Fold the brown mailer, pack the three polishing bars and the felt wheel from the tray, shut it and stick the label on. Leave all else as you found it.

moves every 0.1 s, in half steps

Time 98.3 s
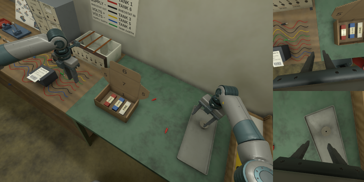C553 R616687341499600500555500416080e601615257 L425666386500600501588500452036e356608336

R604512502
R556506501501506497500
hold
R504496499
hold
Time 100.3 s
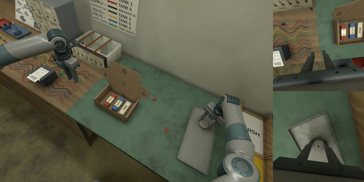C553 R631706343500600500551500414055e597629264 L425666386500600501588500452036e356608336

R499480496e491490510
R499448496500500500492e490472508
R499414496
R499394496
R497406497
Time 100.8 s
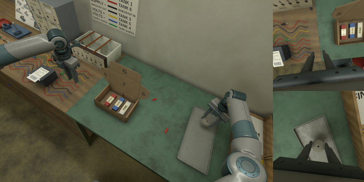C553 R631694343500600500551500414055e597622264 L425666386500600501588500452036e356608336

R497440497
hold
R499490496
hold
R499496496
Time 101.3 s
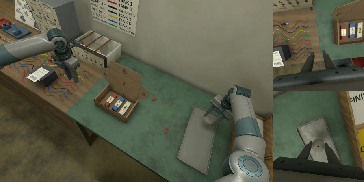C553 R631688343500600500551500414055e597619264 L425666386500600501588500452036e356608336

hold
hold
hold
R497500497
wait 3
R453492495500494500500
R409486493500490500500
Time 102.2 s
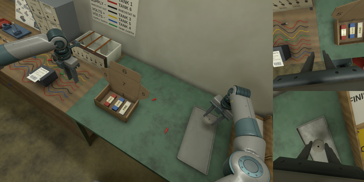C553 R630689343500600500551500414055e597618263 L425666386500600501588500452036e356608336

R370480491500484500500
R356480488500484500500
R349480489501482502500e506470483
R347482489501482502500e498470494
R347480489499482503500
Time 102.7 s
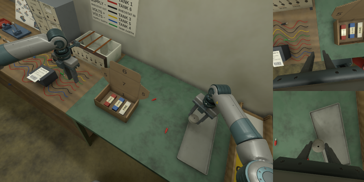C553 R602685342501600500560500420055e601611256 L425666386500600501588500452036e356608336

R347480487499482503500
R347480489499482503500
R347480489499482503500
R348480491501482502500e467478537
R348480491501482502500e460474541
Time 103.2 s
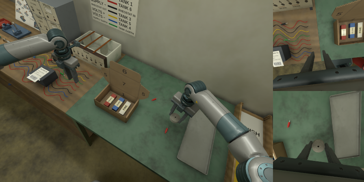C553 R572682340501600500570500428055e598606259 L425666386500600501588500452036e356608336

R348482498500482500500
R351484503498482501500
R352486518498482501500
R355488531499484503500
R359492547501486502500e409498585
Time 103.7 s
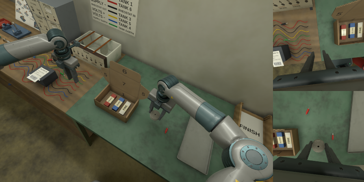C553 R542679343501600500578499438055e586602270 L425666386500600501588500452036e356608336

R364494558501486502500e398498585
R368498567503486501500
R370498573503488501500
R373498576502488499500
R375500575502488499500
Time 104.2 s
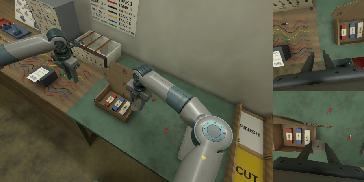C553 R516678356500600499583499445055e565603287 L425666386500600501588500452036e356608336

R382518570502488499500
R394542563503490501500
R426580542e419560545
R462608524503496501500e454568531
R488612507
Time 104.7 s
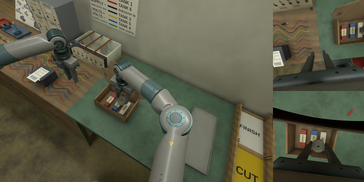C553 R497689368501600500587499450055e545611298 L425666386500600501588500452036e356608336

R499592498
R500556496
R500528496500500500510
hold
hold
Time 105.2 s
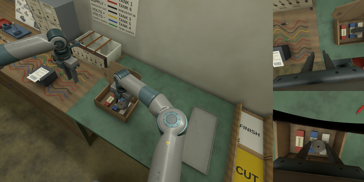C553 R496701369500600500587500450065e545618300 L425666386500600501588500452036e356608336

R501498497
hold
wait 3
R504496499
hold
hold
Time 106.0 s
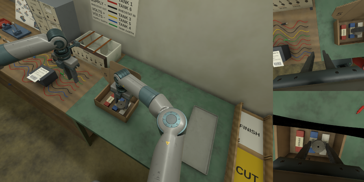C553 R497701369500600500587500450065e545618300 L425666386500600501588500452036e356608336

hold
hold
R500450496 L517488515501528497500
R502404495500502500471 L532480532502554493500
R514368486501508502500 L546474546503578490500
R530364473500516504500 L552472550504586488500e557500525
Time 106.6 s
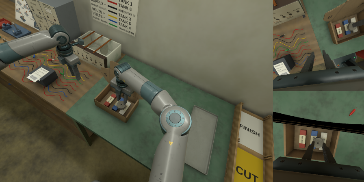C553 R497687368500600500586500449036e545612298 L430663391504600500571497430036e360608338

R557382454497530510500 L553472552504588488500e563500524
R581404433495544515500 L554470554504588488500e570500524
R598424421495554519500e624456427 L554470554504588488500e579502527
R606432415493560520500 L554472554506590487500e586504528
R609438422492566523500 L553472552506590487500e594502525
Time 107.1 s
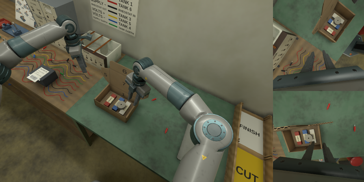C553 R514669355489599500565507424036e566600286 L440658402513599497517495402036e373608342

R611442432492574524500 L551472553506590487500e608500524
R608448457491582527500 L553472552506588487500
R604458480489586528500 L558474548504584488500
R597468507489590528500 L574482524504572490500
R591476524490592530500 L588492500503556492500
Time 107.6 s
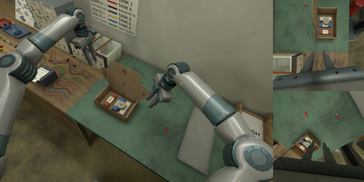C553 R535660350472596505511509401036e586598269 L452654412518598489461497408036e396607346

R584480538490594530500 L574498486503534497500
R574482546492594529500e529514476 L544498487504518499500
R536490559492580524500e504508499
R492500568495564519500
R470504555498540512500
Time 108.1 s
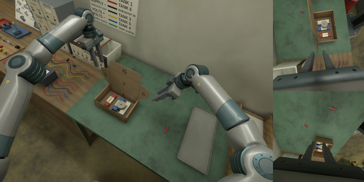C553 R544659360462591519456500410036e591600264 L460653410517598489450499413036e405608346

hold
R487500511501508502500
hold
hold
hold
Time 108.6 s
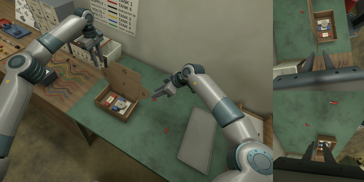C553 R542659363462590521450499413036e589600266 L460653410517598489450499413036e405608346

hold
hold
R497500499 L498498494
hold
L498498494
hold
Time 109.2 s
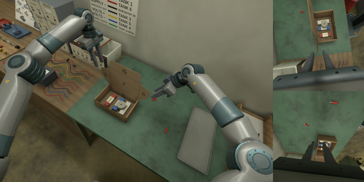C553 R541659364462590521450499413036e589600267 L460654410518598489450499413036e404608346

hold
R491516504 L504514494
R480534508 L509528490
R471550514498500501500 L513540489498500501500
R468554517 L513544490
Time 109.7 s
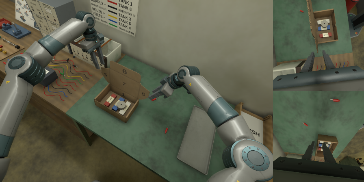C553 R538665365461590521450499413036e588602268 L461658409517598489450499413036e403610347

R468554517 L513546490e510522504
R469552514 L513542490
R478538509 L509528490
R486520503500500500464 L503514492500500500464
hold
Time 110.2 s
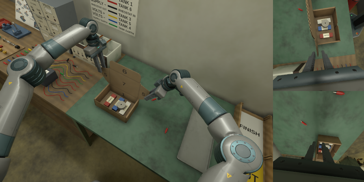C553 R534673368461590520450498413012e586607273 L463665408517598488450498413013e403613347

hold
hold
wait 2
R498498494500504500500 L500500494500496500500
R490498487502524499500 L493500483502474499500
R483498474504548499500e515452466 L488500470503450497500
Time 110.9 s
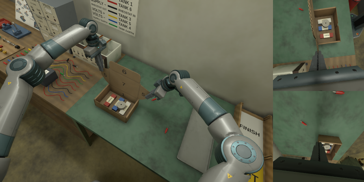C553 R533673368463590522447499415002e586606272 L463665408518598489454499411002e401613347

R474498467507568497500 L486500458507430495500
R467500466507576497500e484398465 L487500451506422493500
R466500468508578499500e458386480 L492502452506422493500
R466500473506574500500e434384496 L495502455503426492500
R465502477506570500500 L500502457503430492500
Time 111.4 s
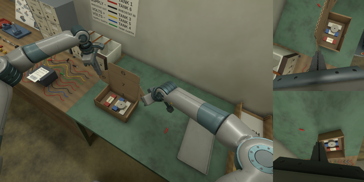C553 R528674362480588542413504450002e584586265 L461665400523597505502505400002e379613345

R465502482506568500500 L503502458503432492500
R464502484506568500500e410438529 L505504459503432490500e464490491
R461504488507572502500e431480542 L510504460503428490500e475488491
R460504492508576503500e444514554 L514504458502424488500e484486491
R458504497510580504500e433518563 L521504460501420487500e494488496
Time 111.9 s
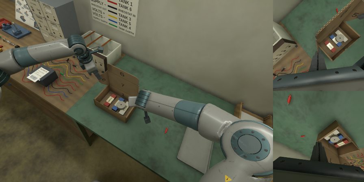C553 R521674359503585552400505497002e568574269 L462666392522596519550506413002e370611342

R458504502512584504500e409512568 L523506461503418486500e504488499
R455504507513584506500e390508569 L527506464502418484500e516488502
R457506511514584507500e382510566 L527506466502418482500
R465510505522566502500 L519512467509434479500
R474518495531540492500 L506520467521460477500
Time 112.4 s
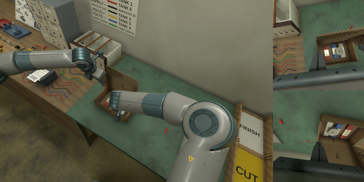C553 R513676360530581551414499551002e548574281 L466667386518592534588500453002e372608342

R484526487538518483500e430524541 L493528466534482476500
R489530483541506478500e451546545 L487534467538496476500
R491530482541502478500e466568550 L486536469539500478500
R494530485538498476500e473582552 L486536471537504479500
R497528486534496478500e485590549 L488534475534506482500
